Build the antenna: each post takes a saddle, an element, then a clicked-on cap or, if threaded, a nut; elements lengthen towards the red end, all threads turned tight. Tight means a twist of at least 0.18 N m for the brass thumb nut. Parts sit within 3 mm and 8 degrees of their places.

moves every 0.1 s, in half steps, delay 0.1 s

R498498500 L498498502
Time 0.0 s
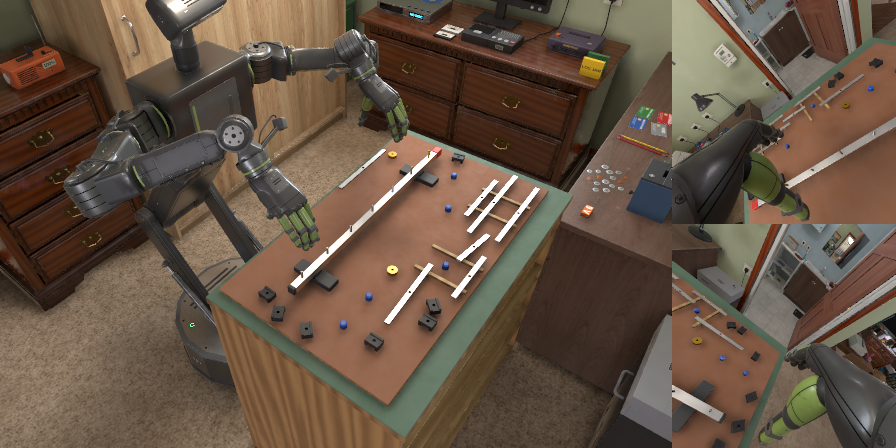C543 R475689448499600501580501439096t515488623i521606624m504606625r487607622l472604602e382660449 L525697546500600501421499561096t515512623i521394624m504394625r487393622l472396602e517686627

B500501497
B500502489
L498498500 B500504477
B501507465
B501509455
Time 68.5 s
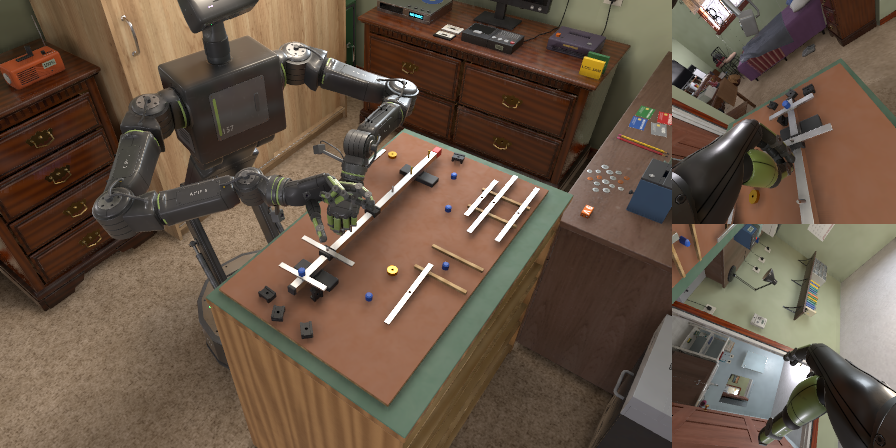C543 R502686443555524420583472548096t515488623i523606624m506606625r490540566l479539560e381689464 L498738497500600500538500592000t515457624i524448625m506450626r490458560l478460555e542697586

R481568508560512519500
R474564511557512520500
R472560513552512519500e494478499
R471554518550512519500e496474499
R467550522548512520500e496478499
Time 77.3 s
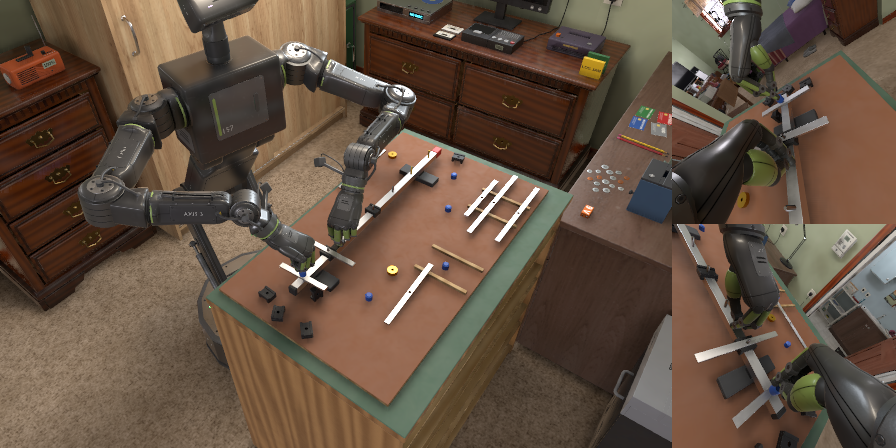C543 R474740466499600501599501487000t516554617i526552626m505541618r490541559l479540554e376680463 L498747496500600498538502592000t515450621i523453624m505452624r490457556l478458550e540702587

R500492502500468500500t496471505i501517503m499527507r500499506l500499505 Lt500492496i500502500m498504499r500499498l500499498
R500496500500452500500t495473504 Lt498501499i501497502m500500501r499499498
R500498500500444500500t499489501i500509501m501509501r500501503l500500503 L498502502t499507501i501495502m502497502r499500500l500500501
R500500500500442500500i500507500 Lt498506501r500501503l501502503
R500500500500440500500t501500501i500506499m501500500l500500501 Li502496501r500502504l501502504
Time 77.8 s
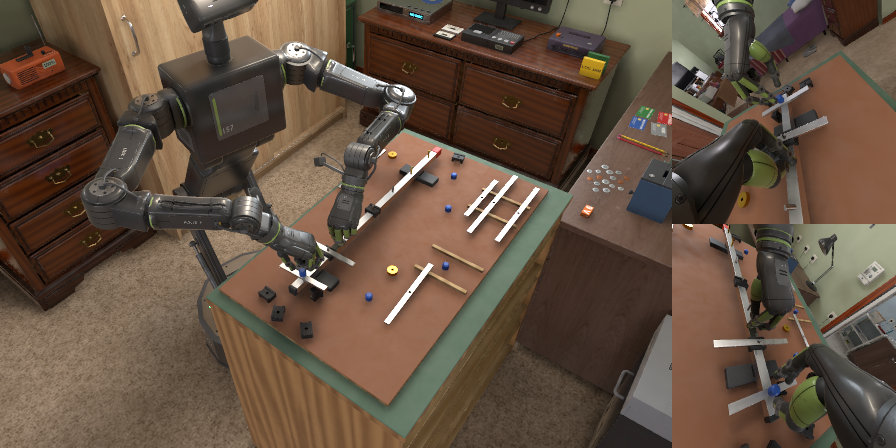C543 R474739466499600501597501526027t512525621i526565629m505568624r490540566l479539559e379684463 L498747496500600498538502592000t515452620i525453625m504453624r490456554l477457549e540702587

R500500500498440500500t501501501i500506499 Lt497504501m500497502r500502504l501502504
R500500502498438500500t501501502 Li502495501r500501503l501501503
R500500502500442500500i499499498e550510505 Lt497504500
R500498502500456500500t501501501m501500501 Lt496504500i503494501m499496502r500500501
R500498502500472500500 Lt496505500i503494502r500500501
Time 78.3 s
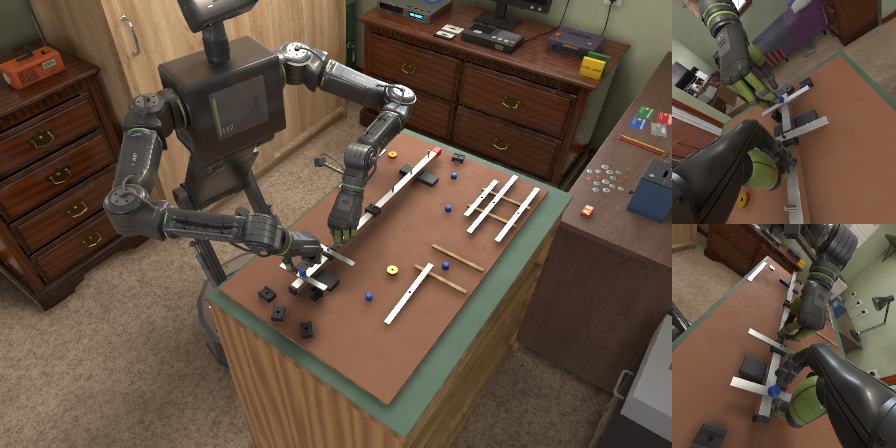C543 R475739466499600501569500572028t513526624i525569627m505568625r490540566l478539560e390688464 L498747496499600498538502592000t515453620i525453625m504453624r490458559l478460554e540702587

R498500502500486500500t501501501i499499499m501499501
Rt501500501m500499500 Ll500500501
Lt495505501i503494502
hold
R498504500 Ll501500500
R498516500 Li503494502m499495503
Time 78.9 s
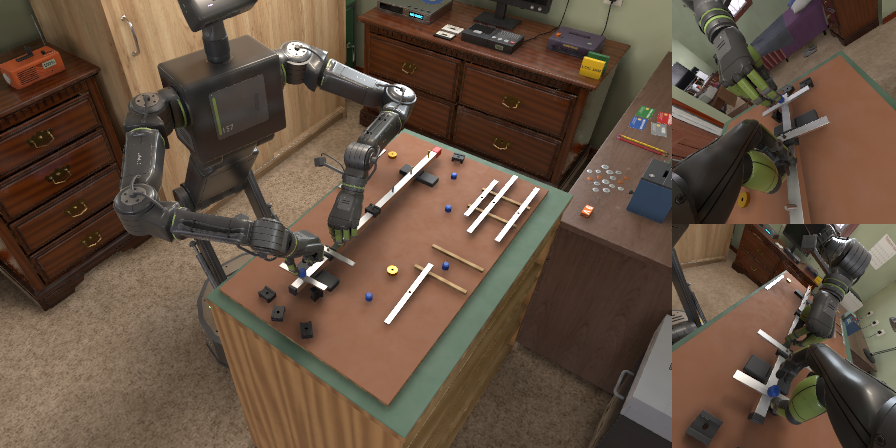C543 R475739466499600501562500579026t515526625i524567626m506567625r490540566l478539560e392688464 L498747496499600498538502592000t515454619i526452625m504453624r490458560l478460555e540702587

R498526500
R498528502
R498524502
R498514500
R500504500
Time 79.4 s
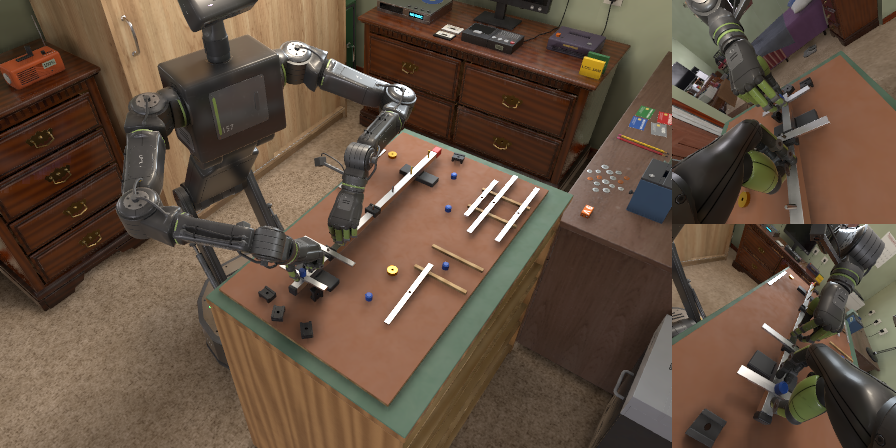C543 R475745466499600501562500579026t515526625i524567626m506567625r490540566l478539560e392692465 L498747496499600498538502592000t514454619i526452625m503452625r490458560l479460555e540702587

hold
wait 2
Lt496504500
Rt500504500i500495500m500496500 Li502495501
Rt500506500i500494500m500495500
Ri500494500m500495500 Lt496503501i502496501
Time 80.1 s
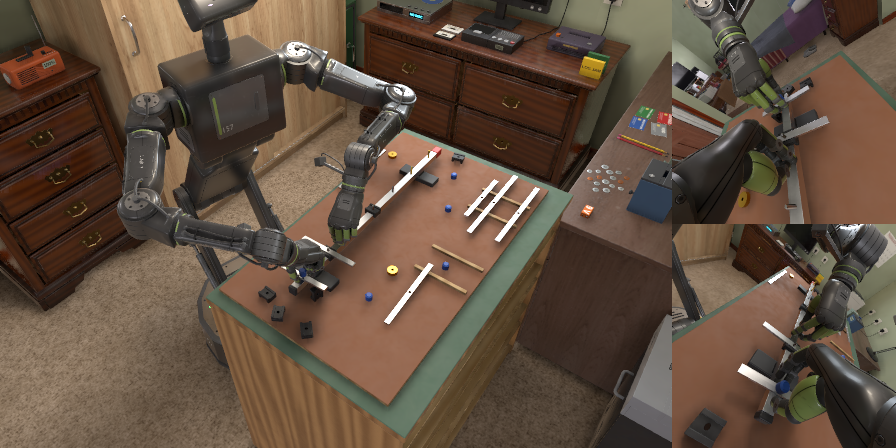C543 R475746466499600501562500579020t515529625i524563626m506564625r490540566l478539560e392692465 L498747496500600498538502592000t514456619i526451625m503452625r490458560l479460555e540702587

Rt500505500i500494500m500495500
Rt500505500i500494500m500495500
Rt500505500i500493500m500495500
Rt500500499i499499500m500495500 Li501497501
Rt501507498i499495498m500497499
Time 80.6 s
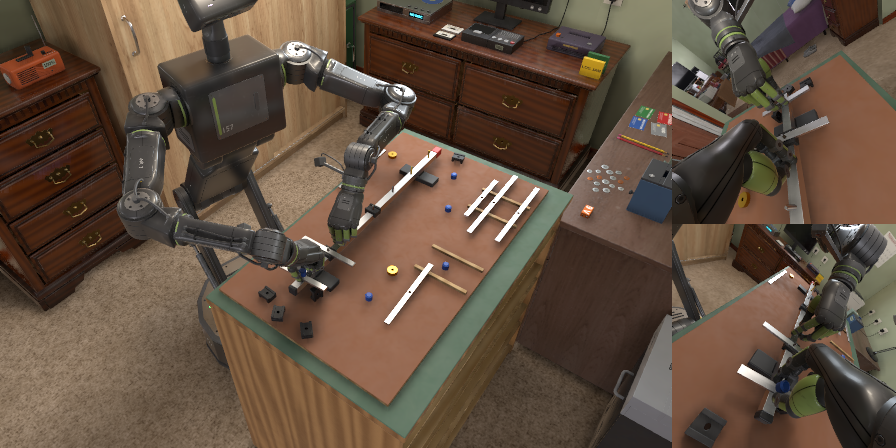C543 R475746466499600501562500579011t515532625i525558627m506558626r490540566l478539560e392692465 L498747496500600498538502592000t514456619i526451625m503452625r490458560l479460555e540702587

Rt503524491i497488495m500491495r500500498l500501498
R498500500t505538482i496480491m499484490r500500497l501500497
Rt506543477i495478490m499481489r500500497l501501497 Li500499501
Rr500500497l501501497 Li499499500
Rt507542476r500500497 Lm500497501
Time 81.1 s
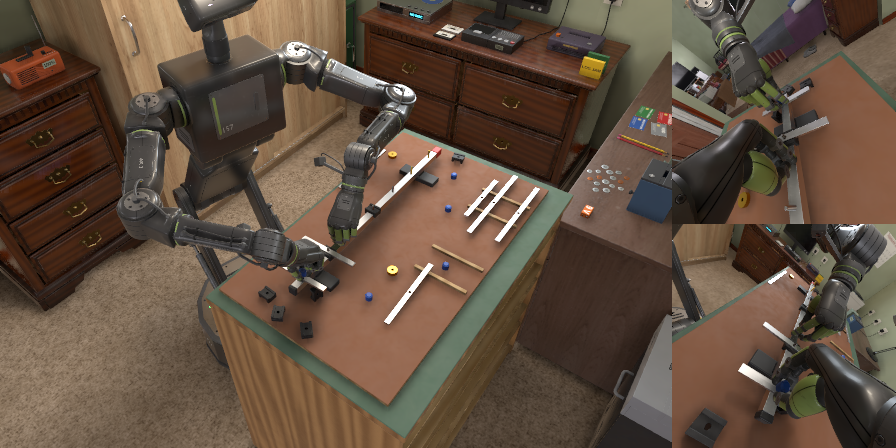C543 R474746466499600501562500579006t513535624i524555625m504556625r490540562l479540556e392692465 L498747496500600498538502592000t513456619i526450625m503451625r490458560l479460555e540702587

Rt509541477i495479490r500500497l500500498 Li499500500
Rm502481489r500500497l500500498 Li499500500
hold
R500496502i495478489r500501497l500501498 L502510502t497501501
R501492504 L502520502
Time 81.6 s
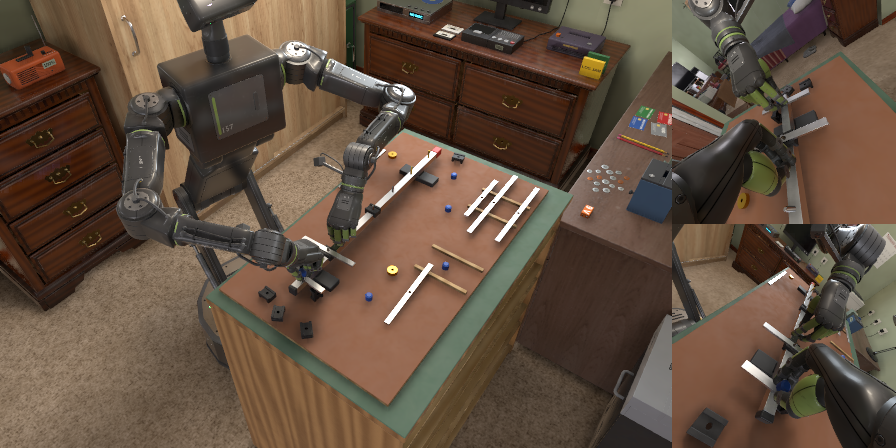C543 R474746466499600501562500579006t513536624i524556626m504557625r490540558l479541553e392692465 L497747496499600497538503592000t513457620i524451625m504451625r490458560l479460555e540702587

R501486504e500486498 L503526504
R501482504r499501499l500501498 L503530506t497501500i500499500
R501480504 L505532507
hold
Rr500502499 Lt498501500m499496503
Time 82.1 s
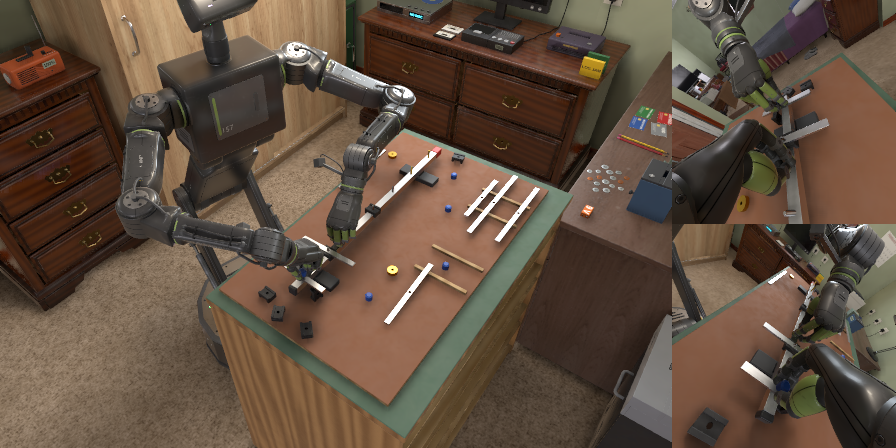C543 R474746466499600501562500579006t513536624i524556626m504557625r490542556l478542551e392691465 L497747495499600496539504592000t512457620i523454624m504452624r490458560l479460555e540703587

Lm499495503
hold
R501476504 L506534509
R501470504 L506540509
R501466504 Lt498501500m499494504
R501478504t505532481i496485492m500485491
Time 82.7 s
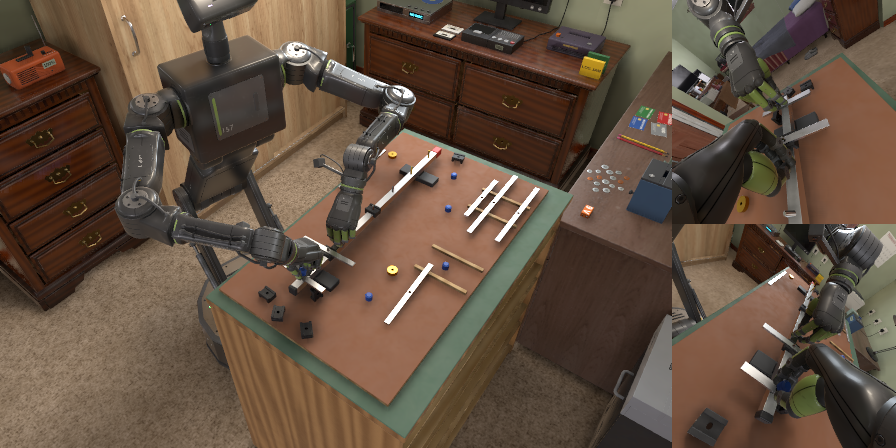C543 R474742466499600501562500578000t515548620i522549623m505550622r490543556l478542550e392689464 L497747495499600496538505592000t512458620i523454623m504453624r490458560l479460555e540703587

Rt505525485i496485493m500489494 Lt499502500
Rt500491505i500503502m501504504r500498505l501498504 Li501497502
Rt500494504i499502502m501501503r500497510l501497509 Lm498493504
Rt500496502i498500500m500502501 Lt499501500
Rt502516493i497490496m499493496r500499503l500500503
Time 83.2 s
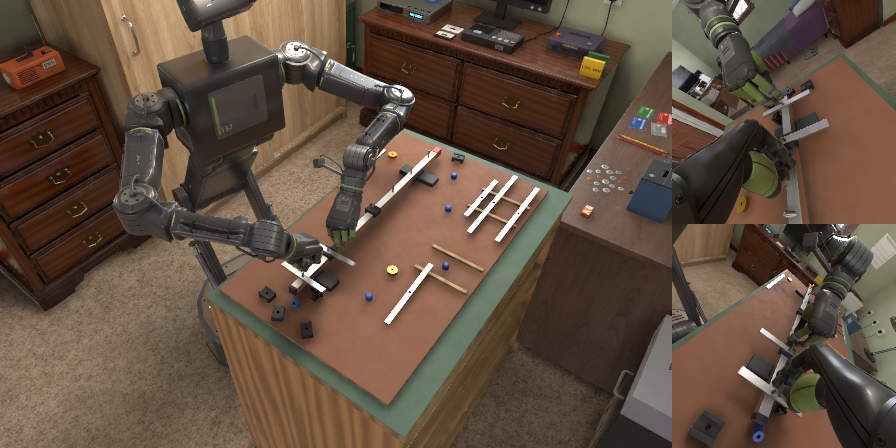C543 R474741466499600501562500579000t515545623i524552626m506551625r490541563l479539557e392689465 L497747495499600495539505592000t512459620i522455624m503453624r490458560l479460555e540703587

R502498500t504530483i495482491m499486491r500500497l500501498
Rt506534478i494479489m499483489r500500497
Rt505529482i495481491m500486491r500500497l501501498
Rt503520488i496487494m500491495r500500497l501501498
Rt502512493i498491496m500494497l500501498 L502500500500500500500i502495502
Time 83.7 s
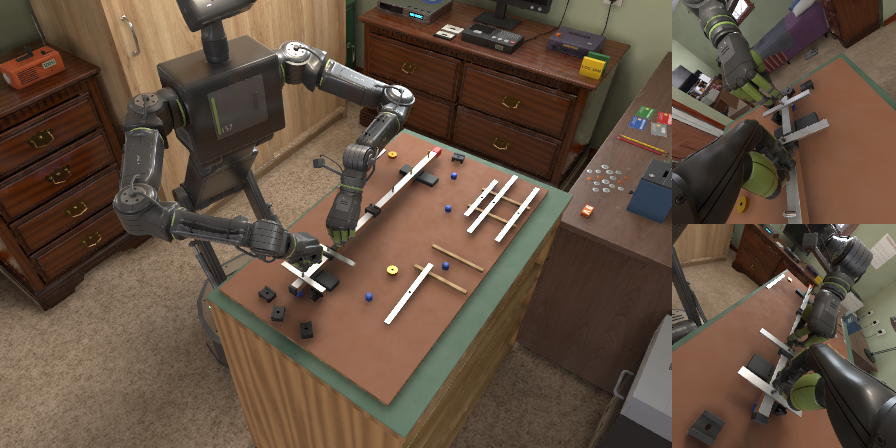C543 R474740466499600501562500579000t515550621i523550625m505549623r490540561l479540556e392689465 L497747495499600495539505592000t512460619i522456624m503453623r490458560l479460555e540703587

Rt501504497i500495498m500499500r500501497l500500498
Rt500496500i501499500m501503502r500501497l500500498 Lm499494503
Rt499494501i500501501m501504502l500501498 Lt501499501i500498500m501500500
Rr500501499 Lt502498501i500498500
Rt499495501i501502501m499504502 L499500504t504482495i498506497m501510494
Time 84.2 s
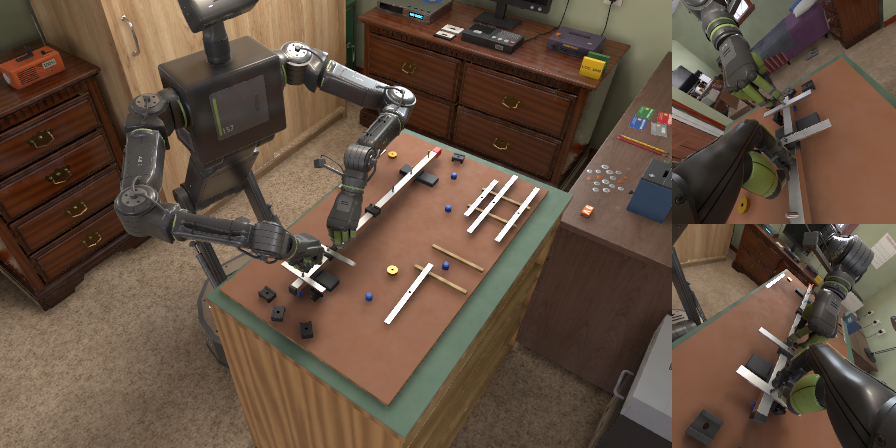C543 R475741466499600501562500579000t515546621i525551626m505551624r490541557l478541553e392689464 L497747494499600495539505592000t512459620i524452625m502446627r490458560l479460555e540703587

R498494502t499488502i502509501m499510502r500499502l501498502 L501496504t505469485i496514493m500517489r500500499
R496492503t499481502i502516501m500516501r500499506l501498505 L501486504t506466480i495517490m500518488r500499498l500499498
R495492507t500481501i500513499m501516500l500499504 L497472505t504476486i497514492m499514491r500499497
R490494510500502500500i499514500m501510500r500500503l500499502 L498462502t501482490i499511495m495509495l500499498
R486496513500504500500t501495501i498507499r500500502l500500502 L498462500t500490495i501507498m495505498r500499497l500499498
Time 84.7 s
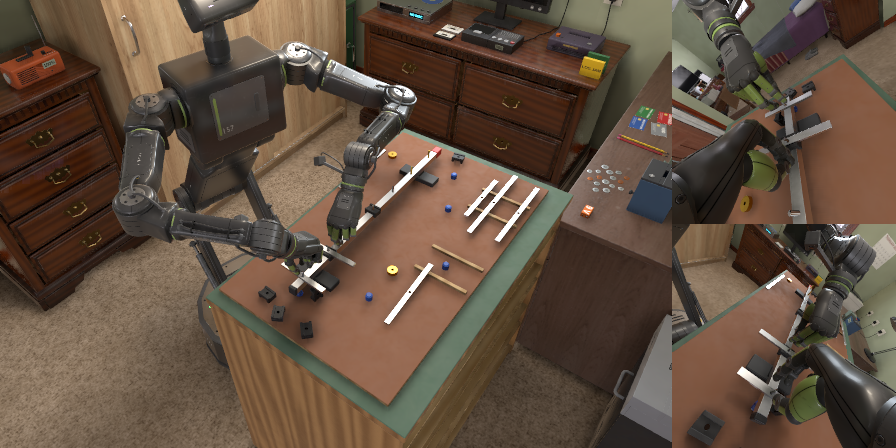C543 R474740467499600501562500579028t514525623i526565627m505569626r490541563l479540556e390688464 L497743495499600495538505592000t515453620i521450625m508450625r490457558l478459553e541701586

R486498513r500500502 L498462500t499499498i502503500m498501500
R486498513500502500500m501500499l500500502 L498462500t499508501i501498501m502497502r500499498l500499498
R486498513500504500500t500501500r500500502 L498464502i500498501r499500500l501500500
R488498514t501501500i499500499m501499499 L498466502r500501502l501501502
R488498512500502500500l500500501 L498470502t500502501r500502503l501502503
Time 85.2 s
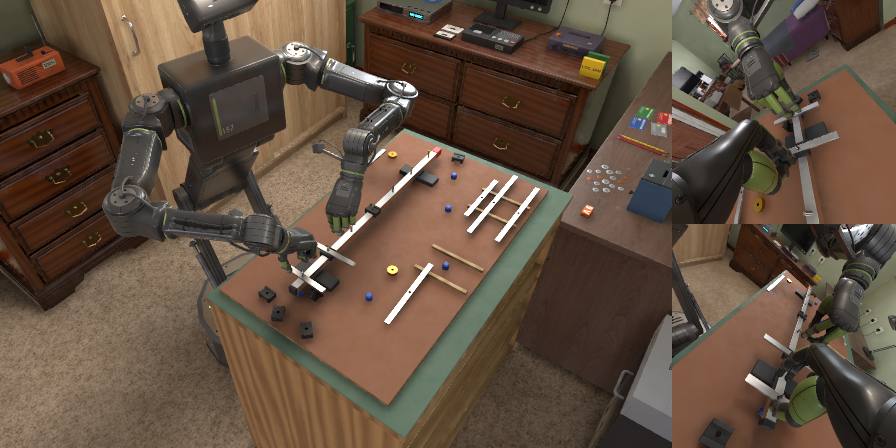C543 R471739470499600501565500576034t514522624i524570626m506571625r490540565l478539559e385688464 L497733495499600495539505592000t513457619i524450626m504449626r490457556l478458551e541697585

R490498510500502500500 L498478502t501494499i499503499m500504498r500501503l500502503
R493498507 L498486502t501508503i500499500m501499500r500502508l500502507
Lt500508503
hold
Lt500502501i501497501m501500500r500500502
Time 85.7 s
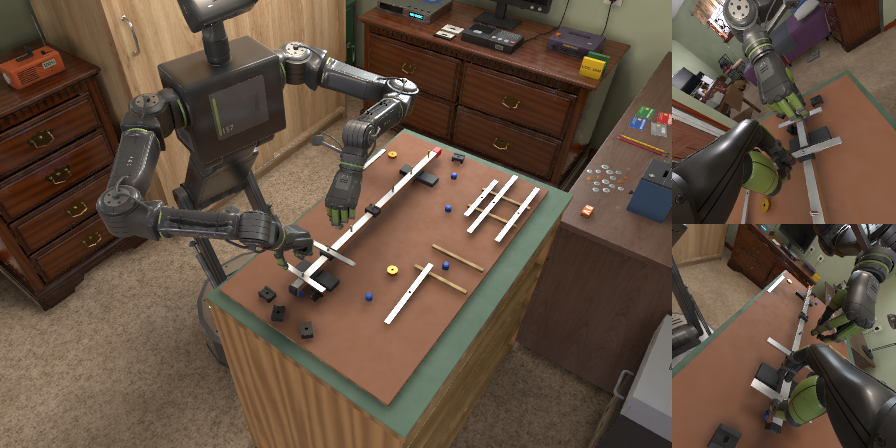C543 R469739471499600501565500576033t515523624i523570625m506570625r490540566l478539560e383688464 L497730495499600495538505592000t513462622i524452625m505448626r490460564l478461558e541695585

Lt501500501i501497501m501501500
R500504502t500505500i500496500m500496500
R500516502 Lt501499501
R500526502t500505500i500495500m500496500 Lt501498500
R500528500t500504500i500495500m500496500 Lt501497500i500499500m500501499
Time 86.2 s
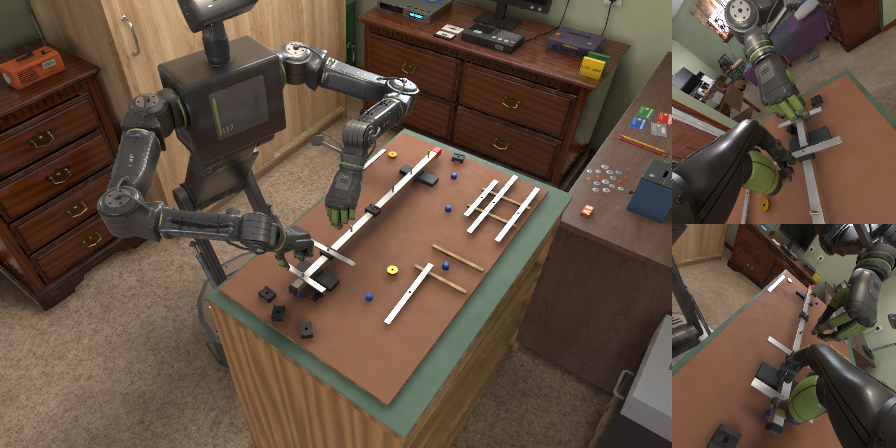C543 R469742471499600501565500576025t515527624i523567625m506567625r490540566l478539560e384690464 L497730495499600495539505592000t514464624i524451625m506448626r490460566l478461560e541695585

R500524502t500504500i500495500m500496500 Lt501497500
R498518502t500504500i500495500m500496500 Lt501497501
R498512502t500504500i500495500m500496500 Lt501497501
R498506502t500504500i500495500m500496500 Lt501495500
Rt500502500i500495500m500495500 Lt501495498i500499500m500502499r500500499l501500499
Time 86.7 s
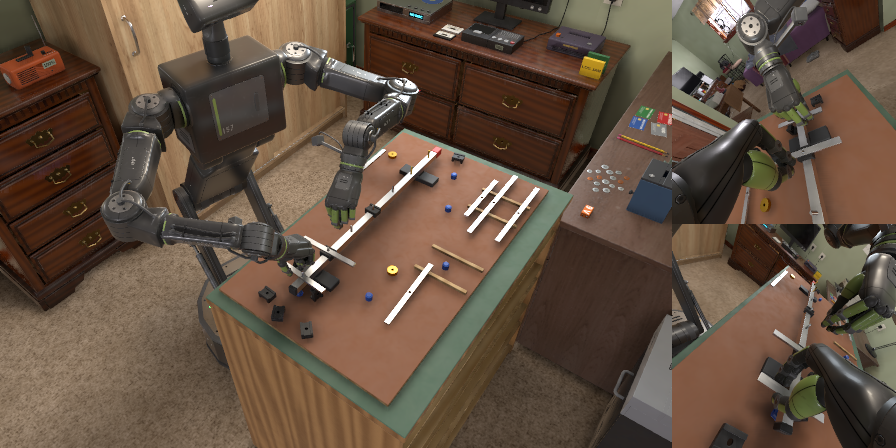C543 R469747471499600501565500576014t515532624i524560625m506562625r490540566l478539560e384692464 L497730495499600495539505592000t514461625i523452625m506449625r490460566l478461560e541695585

R500500502500498500500t500499500i500500499m500495500 Lt501496498r500500498l501500498
Rt500505499i500497499m500499500 Lr500500497
R498498502t501513496i499495498m500498498r500500498l501500498e502494500 Lt501495499r500500497l500500498
R498496502500502500500t502519494i499492498m499495497r500500497 Ll500499498
Rt502518493i498491497m499493496l501500497 Lr500499498
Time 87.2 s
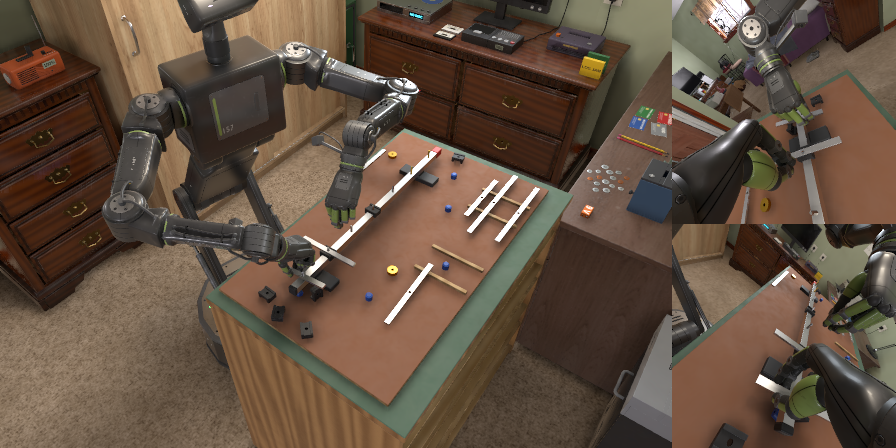C543 R469748471499600501565500576010t515534624i524558625m506559625r490540565l479539559e384692464 L497730495499600495539505592000t514461624i523453625m506450625r490460563l479461557e541695585

R498494502t501517494r500500497 Ll500499499
R498494500r500500497l500500498 Lr500499499l500500499
R500490500l500500498
R500484502t501510496r499500497l500501498
R500478502t501510496l501501498
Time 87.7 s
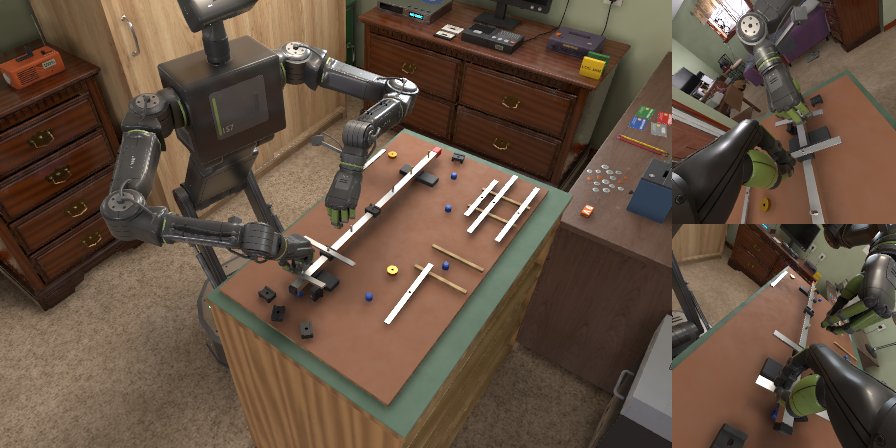C543 R469746471499600501565500576000t516541622i522552623m506557624r491540561l479540555e384691464 L497730495499600495539504592000t514460625i523453625m506450625r490459561l478460555e541695585

R498478502r500501497l500501498
R498476502m500498500l500501498
R498470502t499496503i501500501m501501503r500500507l500498506
R498464502m501501503r500499508 Lt501496498
R498458502t500498502i501498501m501499502l500499506
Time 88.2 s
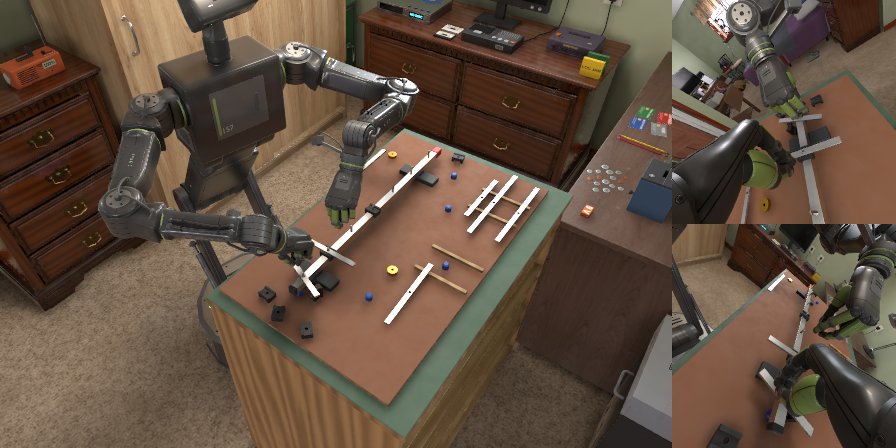C543 R469740471499600501565500576000t515542623i523553625m506553624r490540562l479539556e384688464 L497730495499600495539505592000t514460625i523453625m506450625r490459561l478460555e541695585

R498462502t500502501i500497501m500497501
R498474502t501505498i499498499m500498499l500501500
Rt501513495i498494497m499494497r500500497l501500497 Lr500500499
Rt502516494i498492497m499492496l501500497
R498498502t501506499i500496499m500496499r500500497l501501497
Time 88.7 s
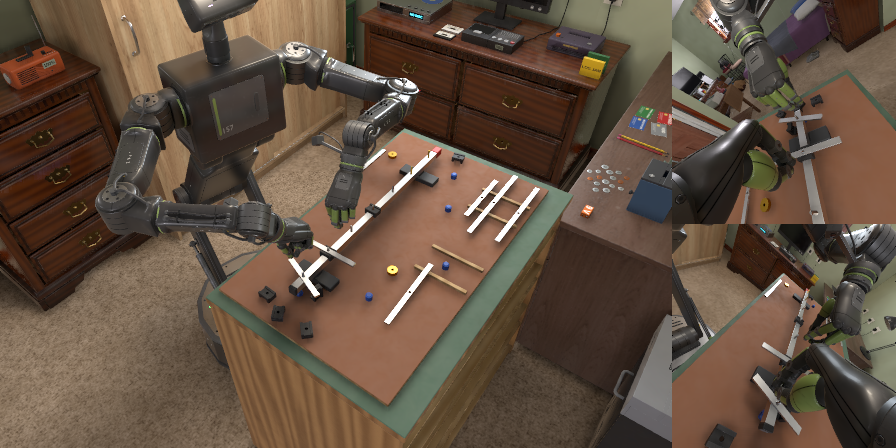C543 R469733471499600501565500576000t515544623i523551625m506551625r490540564l479539558e383686463 L497730495499600495539505592000t514461624i523453625m506450625r490459561l478460555e541695585

Rt501503500i500499500m500498499l500500499
Rt500493502i502510503m499494494l500500499
Rt499474504i500528504m498487479r500500501
Rt499464502i496541501m499488462r500500502l501500501
Rt500460498i491540496m501497462r500501503l500500502
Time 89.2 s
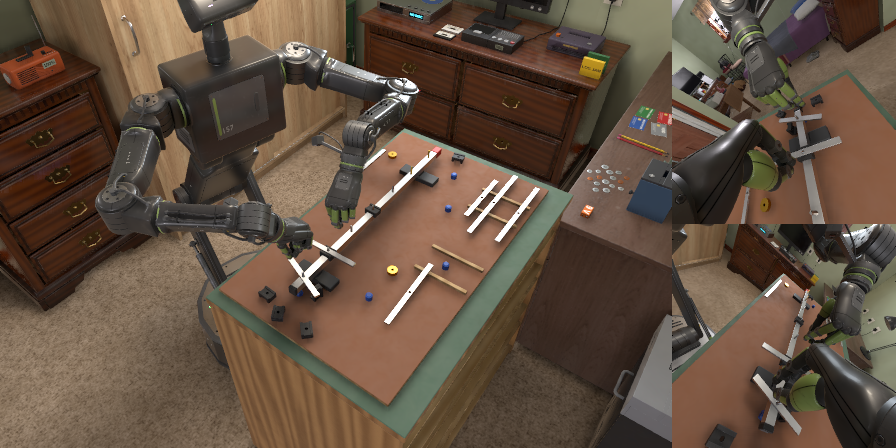C543 R469733471499600501565500576013t515527628i525569629m505540610r490540563l479540556e383686463 L497730495499600495539505592000t514461624i523453625m506450625r490459561l478460555e541695585

Rt501471496i494525496m501505473r500500502
Rt500479496i494516495m501505488r500500502l500500502
Rm500503495 Li501498500
hold
Rt500509501i499495500l500500501
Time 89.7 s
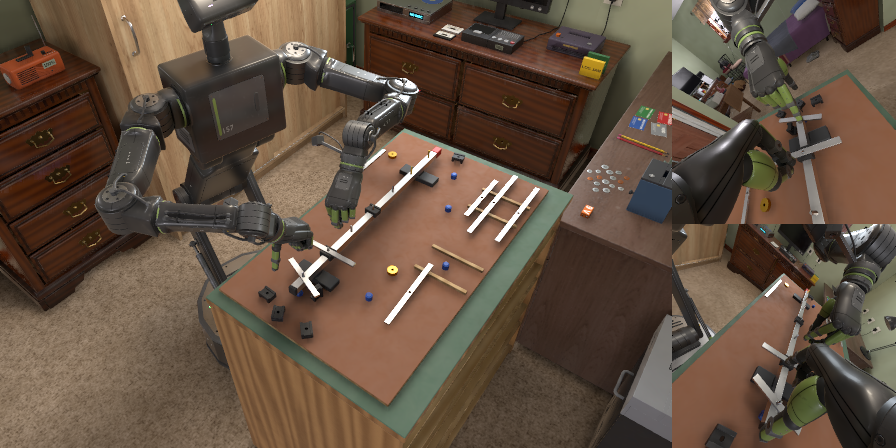C543 R469733471499600501565500576069t515488623i515601625m506543574r491540566l479539559e383686463 L497730495499600495539505592000t514461624i523453625m506450625r490459561l478460555e541695585

R500500500500502500500t500511501i500489500
R502502500500504500500t500514500
R502502500500504500500t500511495i500495498
R502502500500504500500t500512488i500492487
R504504497500506500500t501511484i501489482
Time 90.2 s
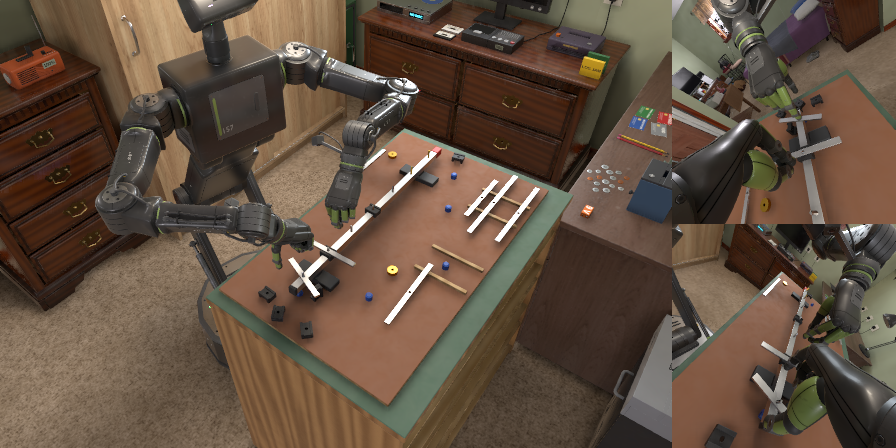C543 R470734471499600501567500574045t515506622i515589625m506544574r491540566l479539560e383686463 L497730495499600495539505592000t514461624i523453625m506450625r490459561l478460555e541695585

R506506497500508500500t501510487i501491485
R505508495498510500500t500505493i501492493
R507510495498512498500t500503498i500496499
R507510495500512498500t500502499i500499499
R507510495500514500500t500505499i500498499m500500499r499500499l500500499
